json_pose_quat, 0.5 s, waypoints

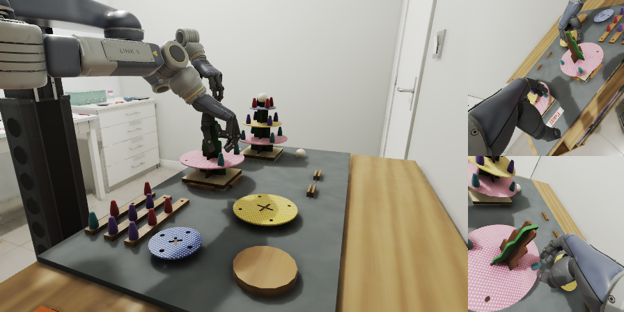R 512 38 132, 0 -1 -100, 84 54 -1, 24, tips 15 27 125, 24 66 125, 7 66 126, -9 40 66, -21 39 59. L 334 309 219, 0 0 -100, -94 33 0, 81, tips 15 1 124, 23 -95 125, 6 -95 125, -10 -41 66, -22 -39 59. Base. Camera 822 -595 326, -38 88 -30, 92 39 0
{"right": {"position": [0.512, 0.038, 0.132], "rotation": [0.001, -0.479, -0.878, 0.003], "gripper": 0.024, "thumb": [0.015, 0.027, 0.125], "index": [0.024, 0.066, 0.125], "middle": [0.007, 0.066, 0.126], "ring": [-0.009, 0.040, 0.066], "little": [-0.021, 0.039, 0.059]}, "left": {"position": [0.334, 0.309, 0.219], "rotation": [0.001, 0.577, -0.817, -0.001], "gripper": 0.081, "thumb": [0.015, 0.001, 0.124], "index": [0.023, -0.095, 0.125], "middle": [0.006, -0.095, 0.125], "ring": [-0.010, -0.041, 0.066], "little": [-0.022, -0.039, 0.059]}, "base": [0.000, 0.000, 0.000]}

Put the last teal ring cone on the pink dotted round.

{"right": {"position": [0.427, -0.128, 0.130], "rotation": [0.001, -0.631, -0.776, 0.002], "gripper": 0.025, "middle": [0.007, 0.066, 0.125], "ring": [-0.009, 0.040, 0.065], "little": [-0.022, 0.040, 0.058]}, "left": {"position": [0.333, 0.308, 0.220], "thumb": [0.015, 0.002, 0.124], "index": [0.023, -0.095, 0.126], "middle": [0.005, -0.095, 0.125], "little": [-0.021, -0.040, 0.059]}}
